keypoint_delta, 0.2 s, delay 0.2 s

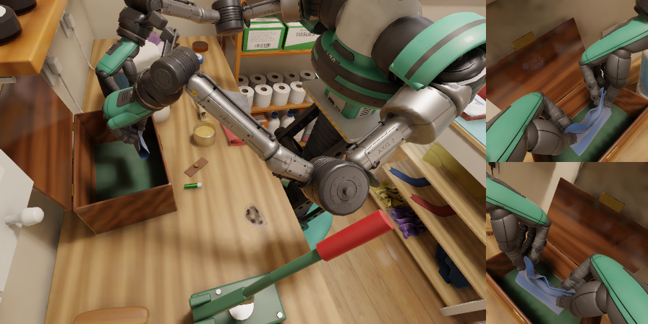R -238 392 477, 14 97 -22, -77 -3 -64, 1, tips 16 37 126, 22 52 126, 3 53 126, -13 47 121, -27 49 109. L -199 390 398, -6 96 26, 100 4 9, 0, tips 15 -38 126, 21 -53 127, 4 -52 126, -12 -47 122, -28 -49 109. Base. Camera 614, 7 78 63, 100 -10 0

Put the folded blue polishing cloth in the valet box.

R493559498511498502518500508t503535484i497481492m502490495r500500500 L492560496516496506516499506t504467485i498521491m501509495 B500500500
